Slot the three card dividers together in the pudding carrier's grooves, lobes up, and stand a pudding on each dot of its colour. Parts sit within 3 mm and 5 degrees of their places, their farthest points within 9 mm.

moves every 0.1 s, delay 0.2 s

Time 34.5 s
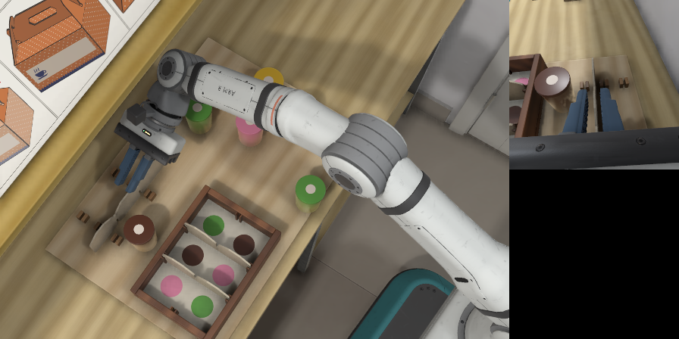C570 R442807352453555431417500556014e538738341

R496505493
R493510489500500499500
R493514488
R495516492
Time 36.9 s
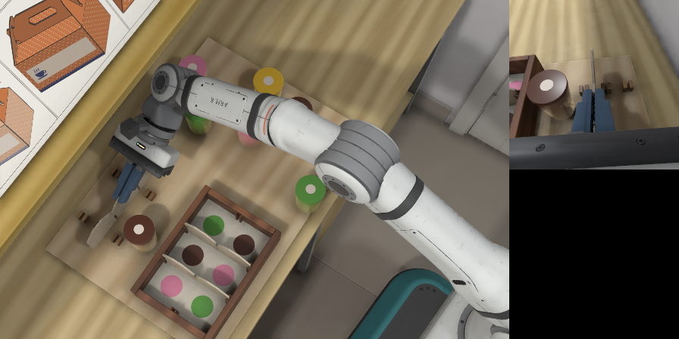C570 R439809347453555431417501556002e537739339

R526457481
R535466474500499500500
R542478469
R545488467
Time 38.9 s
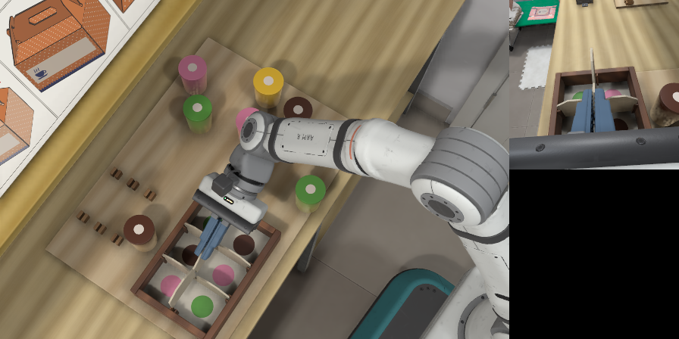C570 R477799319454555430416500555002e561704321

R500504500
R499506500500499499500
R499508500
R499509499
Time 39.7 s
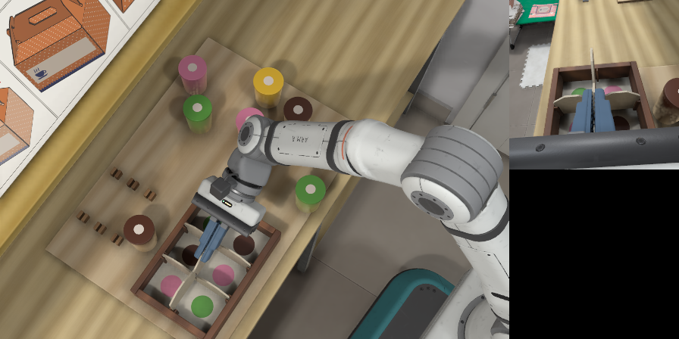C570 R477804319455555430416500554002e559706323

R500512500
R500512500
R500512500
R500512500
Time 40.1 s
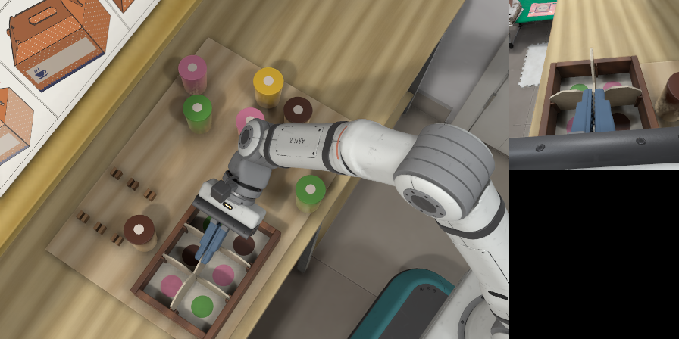C570 R477808319455555430416500554002e557708324

R500511500
R500511500
R500510500
R500508500
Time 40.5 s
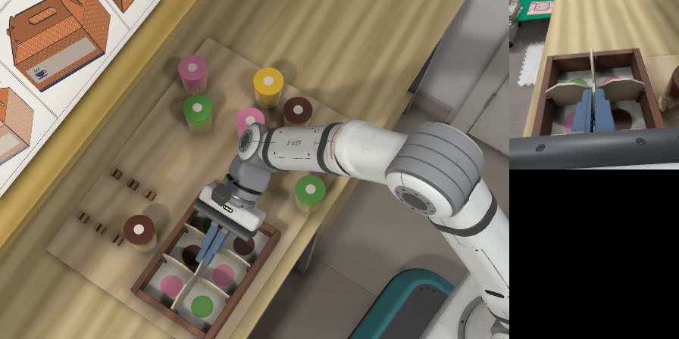C570 R477813319455555430416500554002e555710326

R500505500
hold
hold
hold
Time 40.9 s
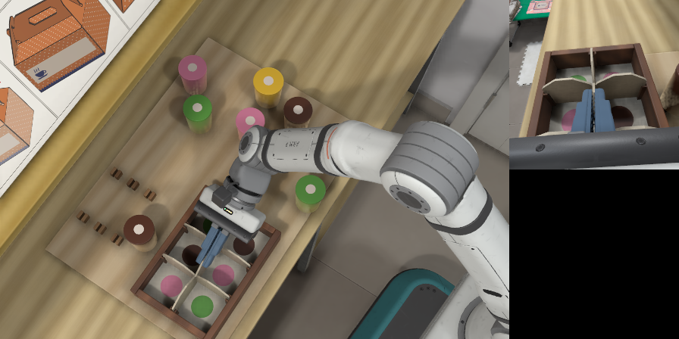C570 R477815319455555430416500554002e554711326

hold
hold
hold
R500500500
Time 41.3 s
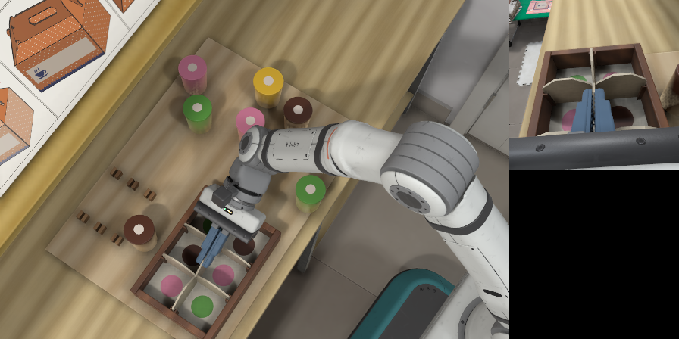C570 R477815319455555430416500554002e554711326

hold
hold
hold
hold
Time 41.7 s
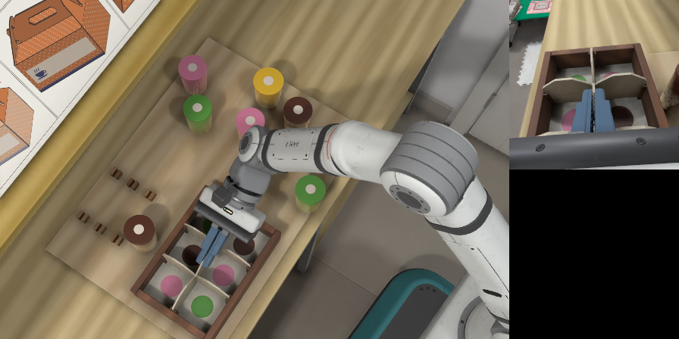C570 R477815319455555430416500554002e554711326

R500500500500500500512
hold
hold
hold
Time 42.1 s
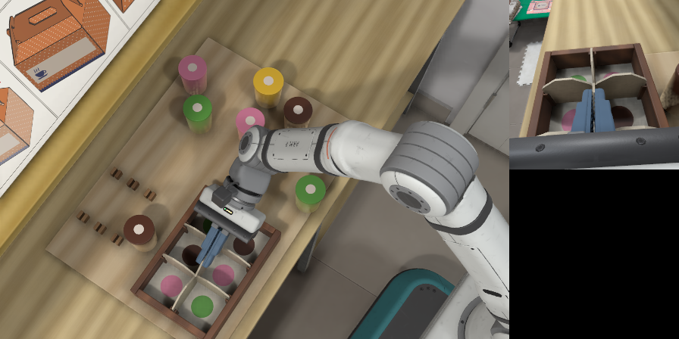C570 R477815319455555430416500554009e554711326

R500497500
R500493500
R500486504500502500540
R500479511500504500540
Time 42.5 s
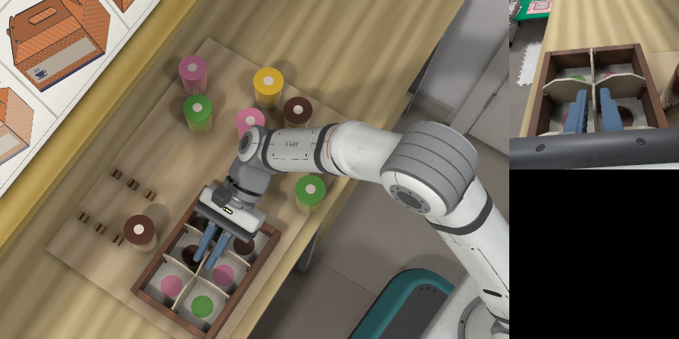C570 R477814319455555430416500554014e554710326

R500475524500507500540
R500478539500510500540
R499482551500514500535
R499484555500516500500
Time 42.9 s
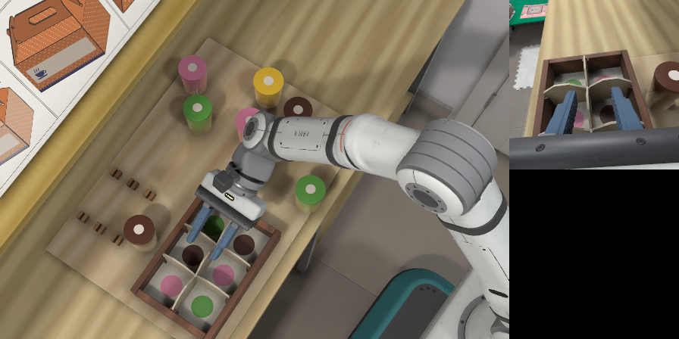C570 R477805328449555434421501562049e560707326

R499484556500517500500
R499483556500517501500
R499484557500517501500
R499486557500517500500
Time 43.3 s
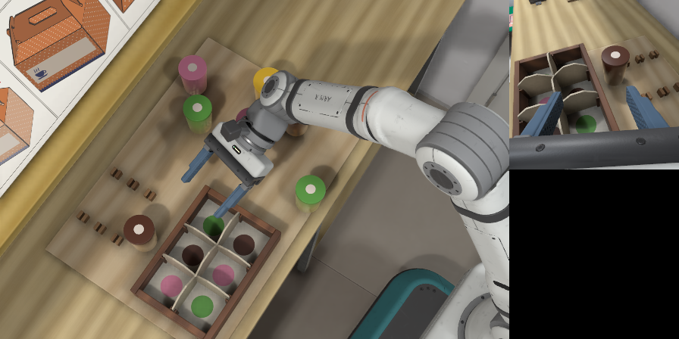C570 R476799350435555447437501578075e566706331

R499489558500517500500
R500494558500517500500
R500500559500518500500
R500507558501518500500
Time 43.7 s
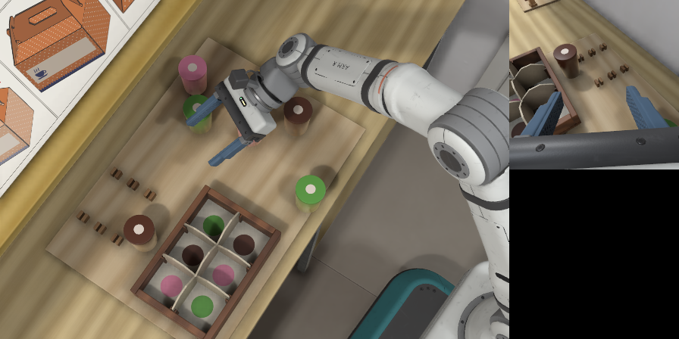C570 R476794374425555464457501590075e569707337

R500512558501517500500
R501517557500517500500
R501518554500515501500
R501518549500512501500
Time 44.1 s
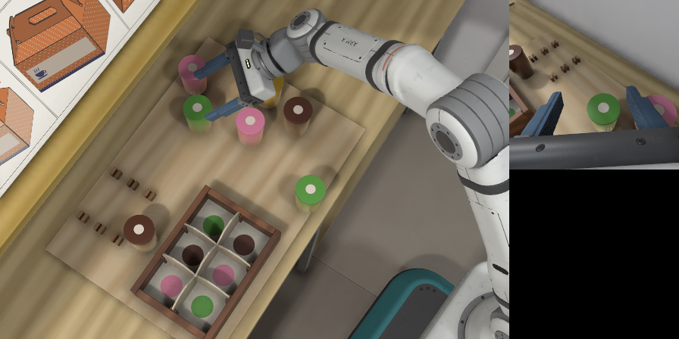C570 R476798397418555482479501598075e569713345

R500514540501508500500
R500510528
R500505515
R501503506
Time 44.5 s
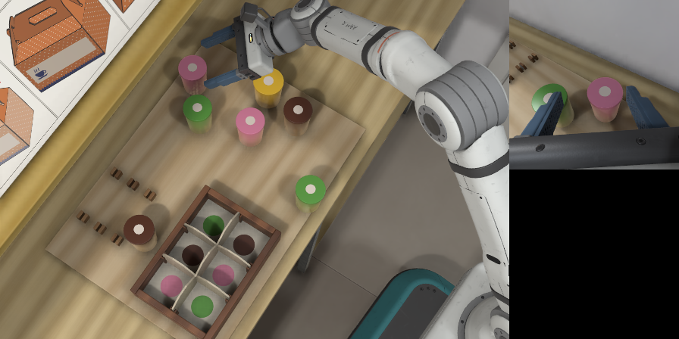C570 R476804414417555492491500600075e568720352

hold
hold
hold
R500499500
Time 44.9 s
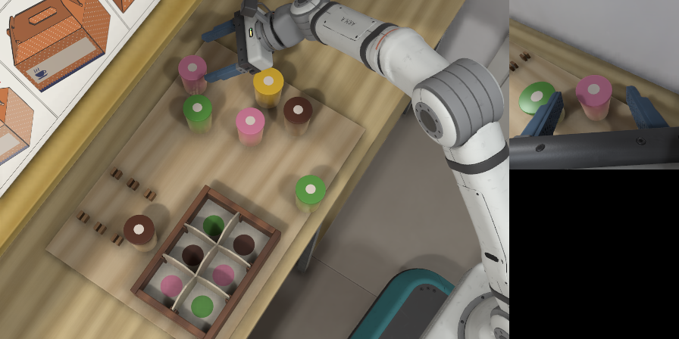C570 R477805415417555493491500600075e568721353

hold
hold
hold
hold
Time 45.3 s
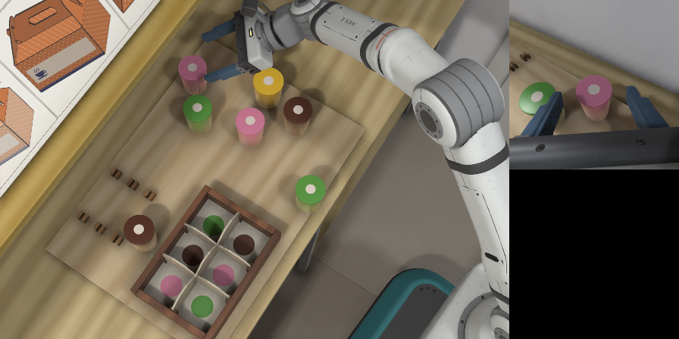C570 R477805415417555493491500600075e568721353

hold
hold
hold
hold
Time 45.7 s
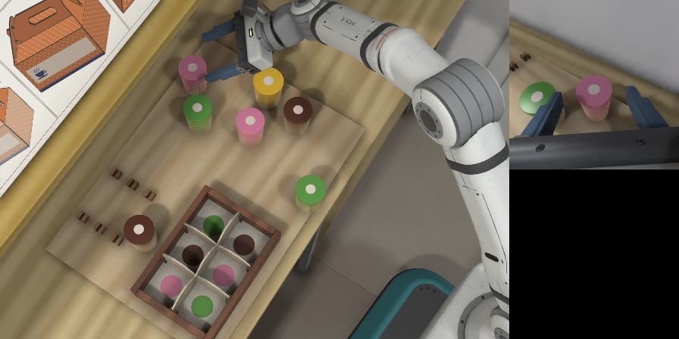C570 R477805415417555493491500600075e568721353

hold
R496503499
R490507499
R483513498
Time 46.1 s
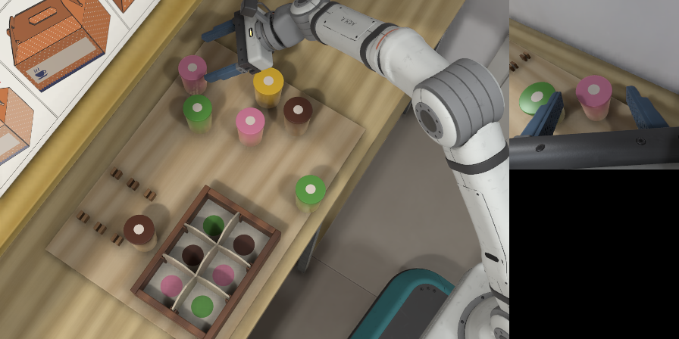C570 R476805415417555493491500600075e568722353

R480517497
R483516497
R490513499500500500471
R496507500
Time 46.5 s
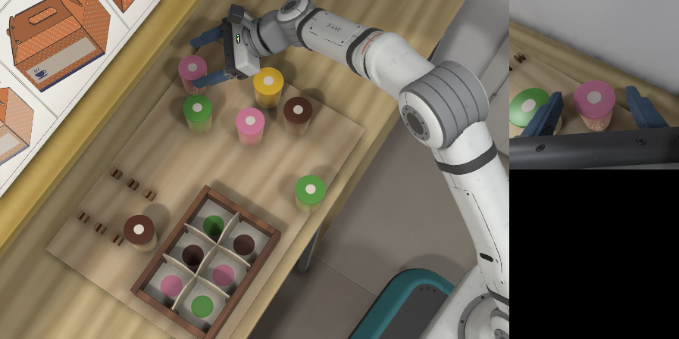C570 R469811414417555493491500600075e563727355

R499504500
hold
hold
hold
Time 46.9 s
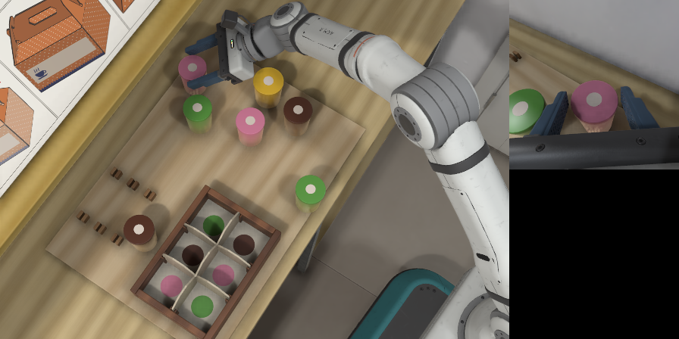C570 R468813414417555493491500600054e562728356

hold
R500499500500500500492
hold
hold
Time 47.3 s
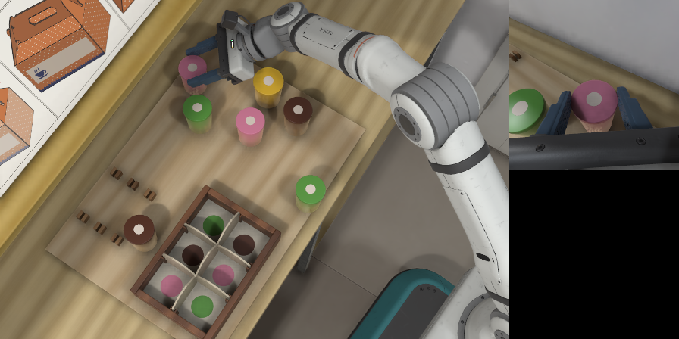C570 R468813414417555493491500600053e562728356

R500494500
R500486500
R500472499
R501460498
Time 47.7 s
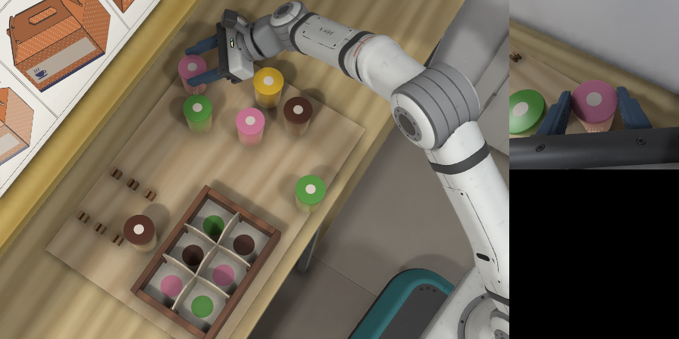C570 R468811414417555493491500600053e562727355

R501451494500499500500
R501450487500498500500
R501459472500497500500
R502471459500497500500
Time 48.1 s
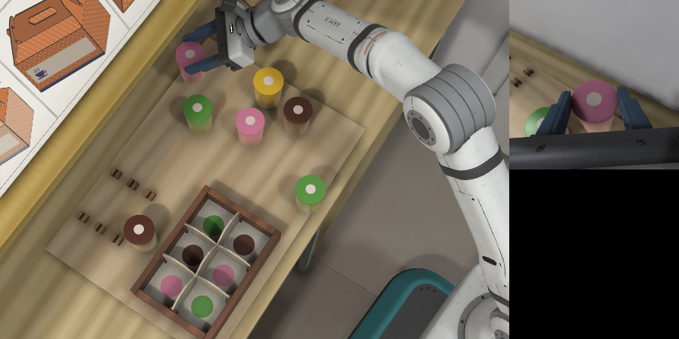C570 R468794412417555492490500600053e566719349

R503484449
R503494446500498500500
R504500444500497500500
R503500444499497500500
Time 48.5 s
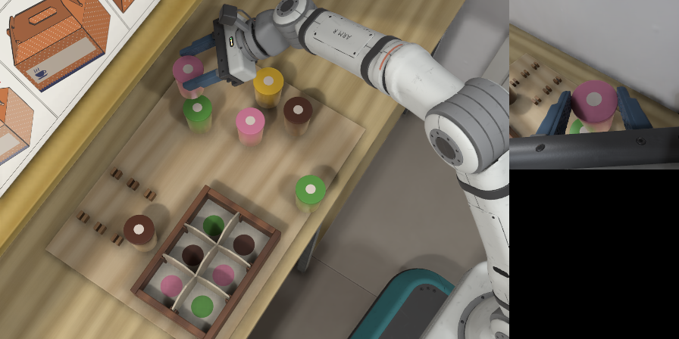C570 R469786393417555490487500599053e570707337

R504500444499497500500
R503500444500497500500
R503500444
R503500444500498500500
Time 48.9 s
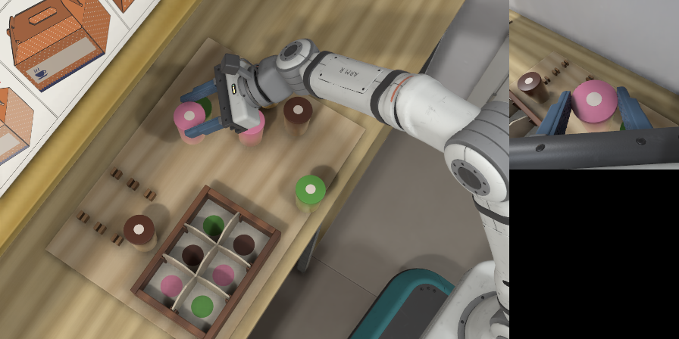C570 R470786371417555486483500599053e573699325

R504500444500497500500
R504500445
R503500449499498500500
R503500454499498500500
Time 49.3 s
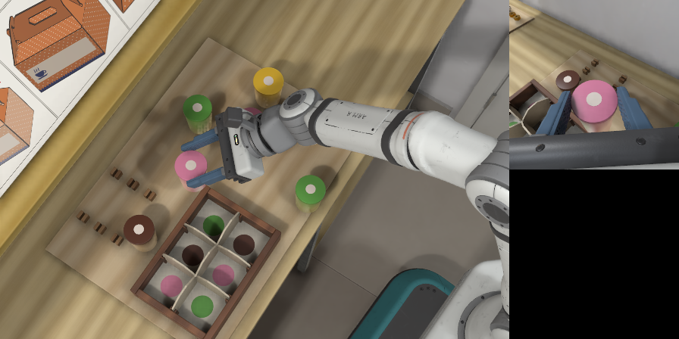C570 R471786349418555484481500598053e576694314

R502500467
R501500478
R501500490
hold
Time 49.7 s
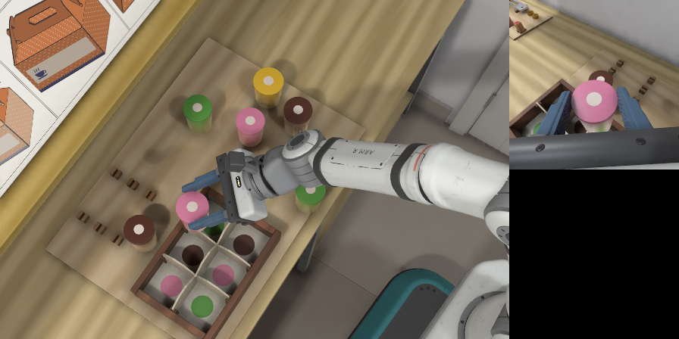C570 R472786334418555482479500598053e579691307

hold
hold
hold
R500499500
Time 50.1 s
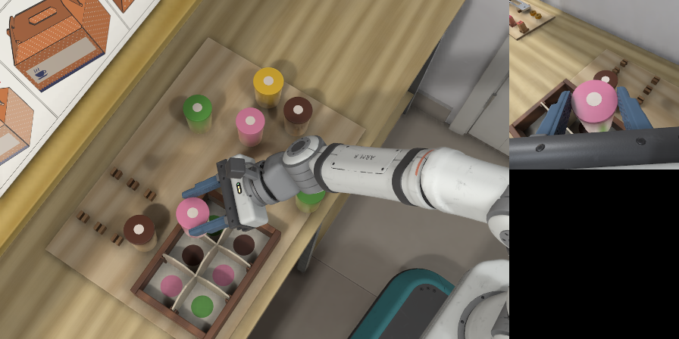C570 R472787333418555482479500598053e579691307

hold
hold
hold
R497500495
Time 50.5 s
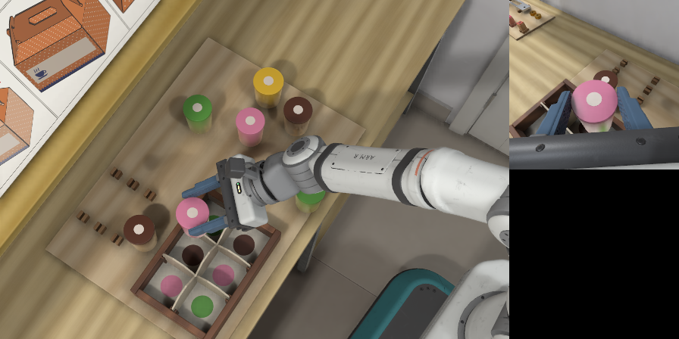C570 R472786333418555482479500598053e579691307

R493500488
R487500478
R483500469
R480500463
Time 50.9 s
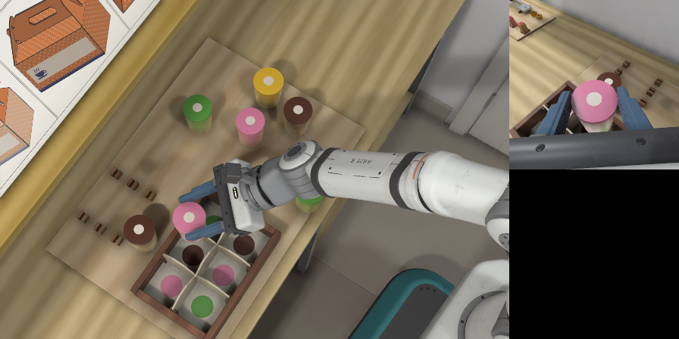C570 R470787329418555482479500598053e578691306

R479501462
R482507468
R486514476
R493523487
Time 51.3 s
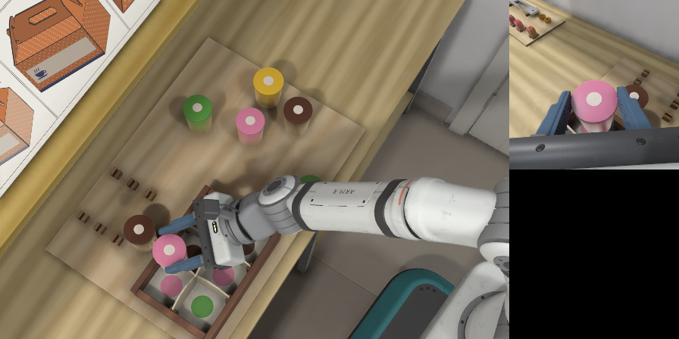C570 R461788315418555483479500598053e574692301

R497529495
R500533499
R500533500
R501527500
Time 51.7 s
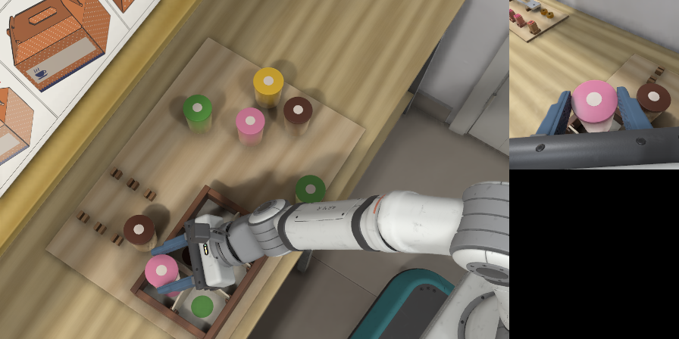C570 R459799311418554482479500598053e566696302

R501520500
R501513500
R500510500
R500507500
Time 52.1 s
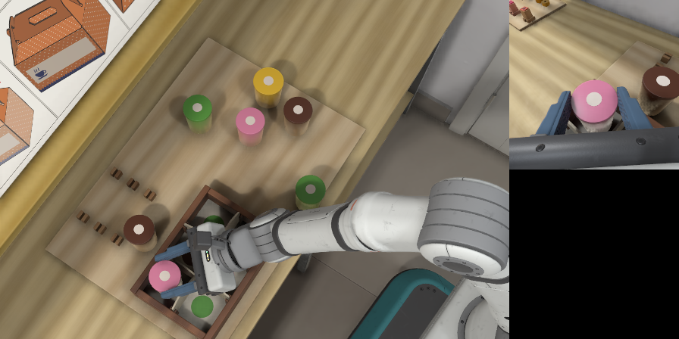C570 R459808311418554482479500598053e559700305

R500505500
hold
R501501500
hold
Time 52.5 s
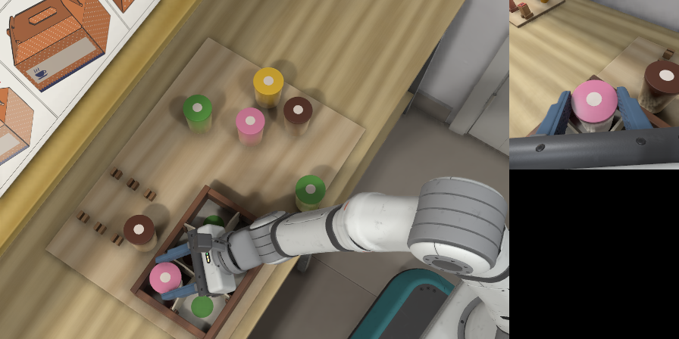C570 R459810311418554482479500598053e558701305

hold
R500501500500500499510
R500501500501500499509
hold
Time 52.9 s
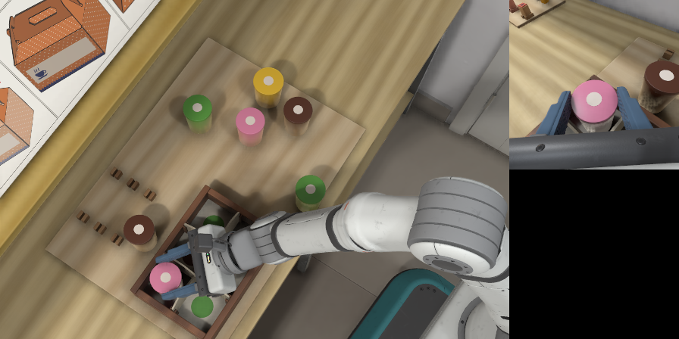C570 R459810311418554482479500598053e558701305

R501501500500500500500
hold
hold
R500497500
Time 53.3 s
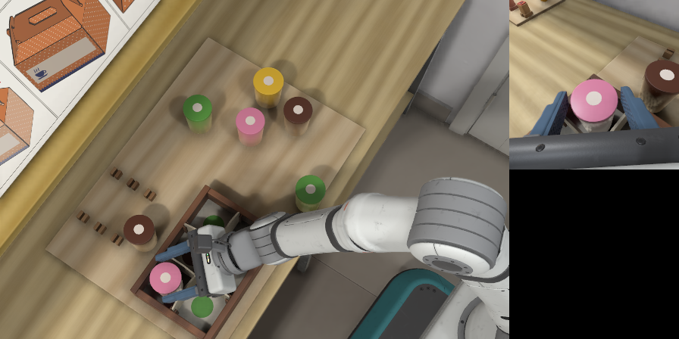C570 R460810311418554482479500598062e558701305

R500491500
R504484503500500500513
R510480506
R522483513500500499500
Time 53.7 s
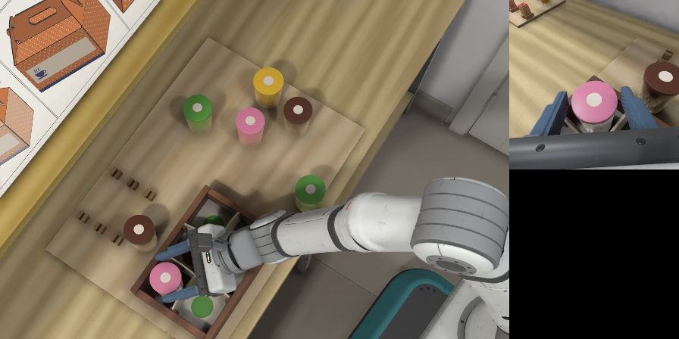C570 R460807312418555482479500598062e560699305

R534492520500500498500
R543498526501500498500
R547501528501500498500
R548501528501500498500
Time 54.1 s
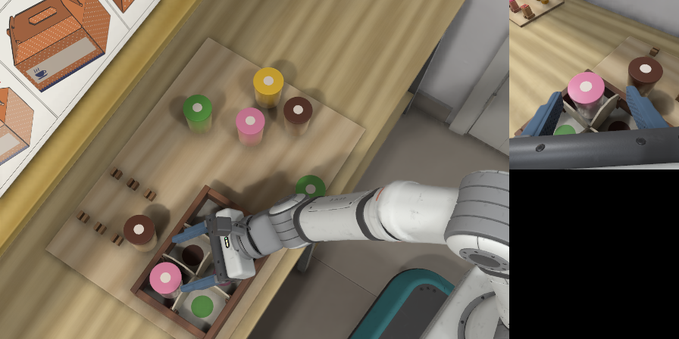C570 R472803319419556483479500598075e570695306

R548501529500500498500
R548502529500500497500
R548502529
R548501529501500498500
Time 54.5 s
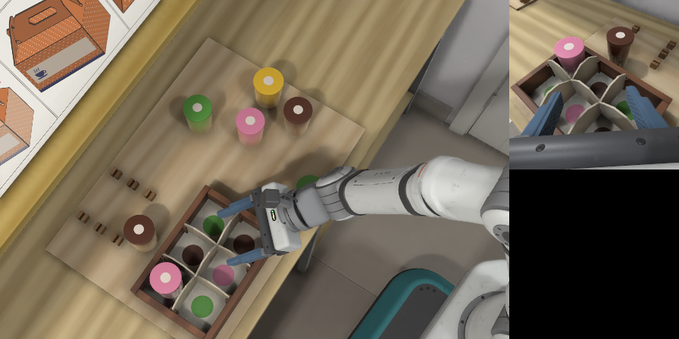C570 R492804330421558483479500598075e580692310

R548502529501500497500
R548501529
R548501529500500497500
R546501528
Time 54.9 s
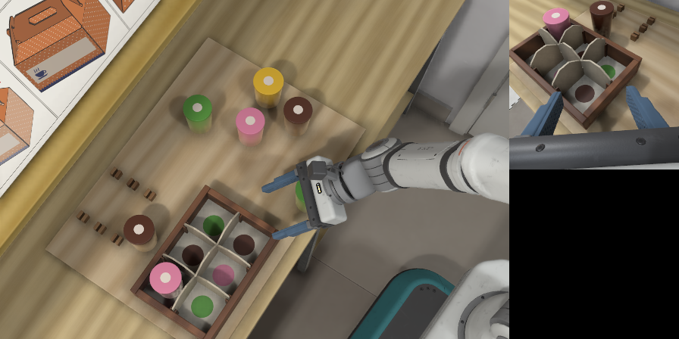C570 R511804342422561483479500598075e589690312

R543501526501500498500
R535501521
R524501515
R513501509
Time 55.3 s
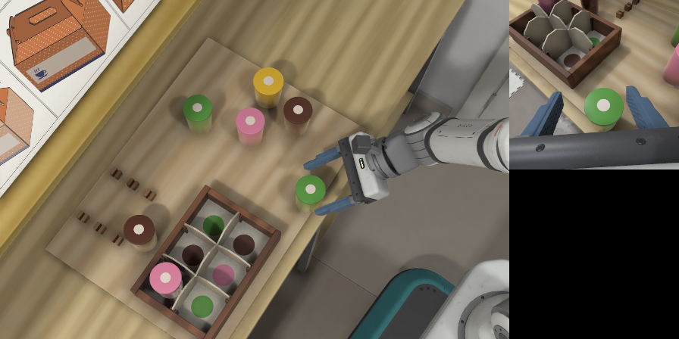C570 R528804352424563484479500598075e596689315

hold
hold
hold
hold
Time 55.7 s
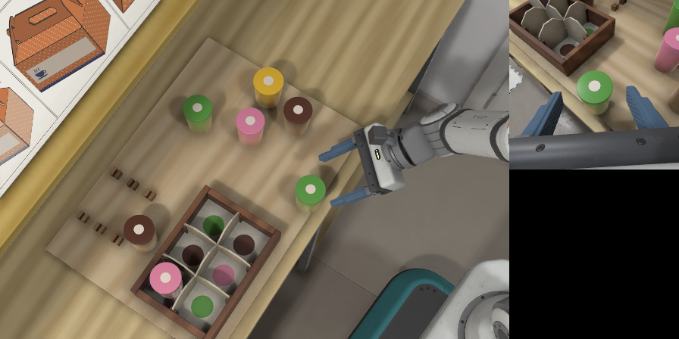C570 R532805354424563484479500598075e597690316

hold
hold
hold
hold
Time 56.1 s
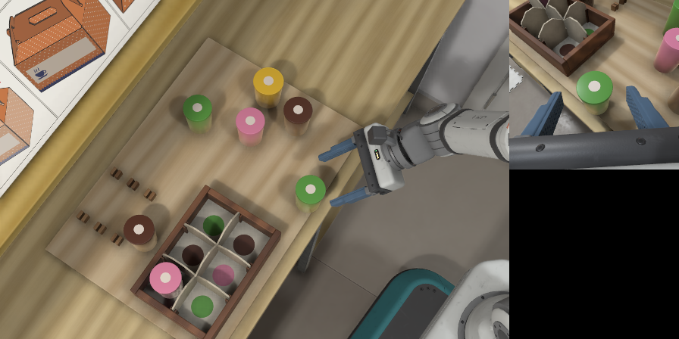C570 R532805354424563484479500598075e597690316

hold
hold
hold
hold
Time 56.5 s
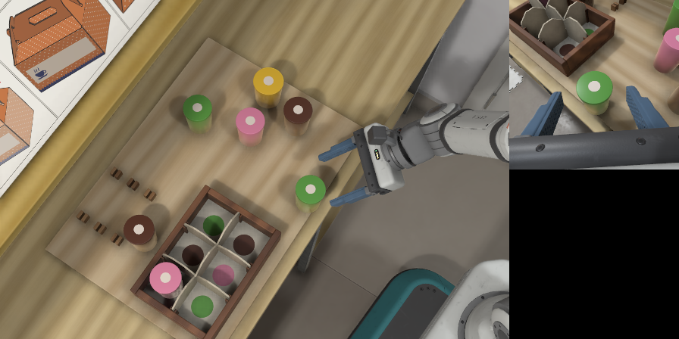C570 R532805354424563484479500598075e597690316

hold
hold
hold
R495503499
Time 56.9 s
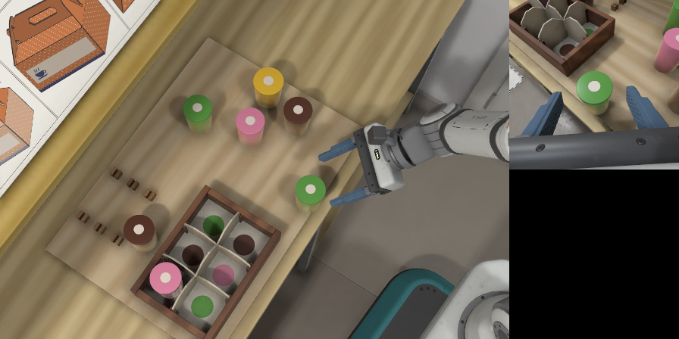C570 R532805354424563484479500598075e597690316

R490507498
R483513497
R480516496
R483515496
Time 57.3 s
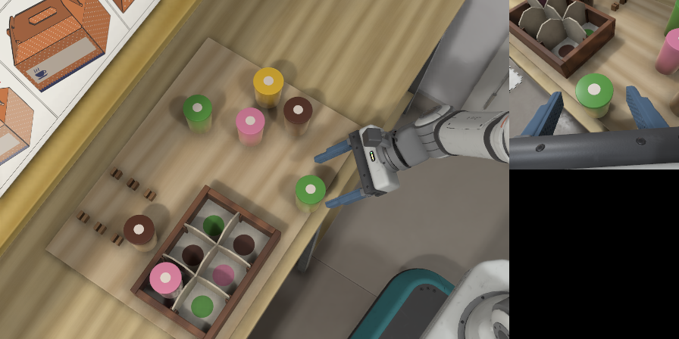C570 R528807353424563484479500598075e595691319

R489513497500501499471
R496508499
R499504500500500500500
R500501500
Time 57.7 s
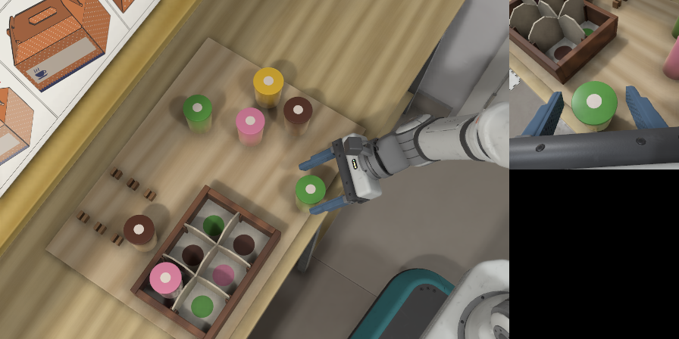C570 R523813352424564484480500598065e590693323

hold
hold
hold
R500500500499500500492
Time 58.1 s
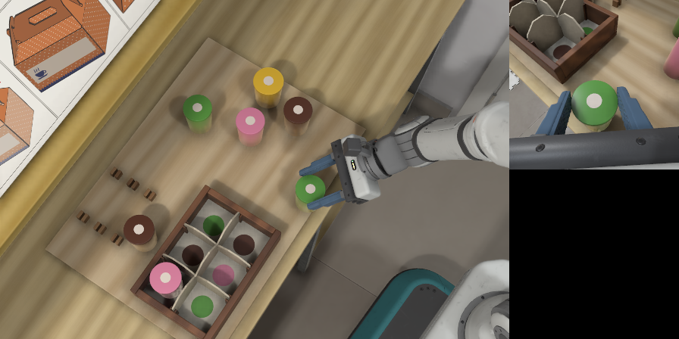C570 R523813352424563484479500598053e590693323

hold
hold
R500494500
R499486499
